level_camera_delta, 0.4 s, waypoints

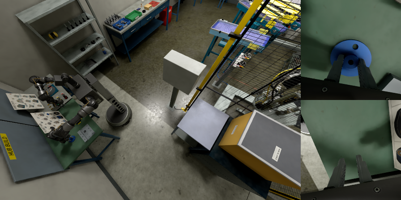R -1382 1269 555, 0 100 0, -65 0 -76, 24. L -1193 1364 110, 0 100 0, 42 0 91, 31. Base. Camera 2245, -8 90 43, 100 9 0

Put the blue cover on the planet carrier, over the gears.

R500500500 L518459541500504500488 B500500500
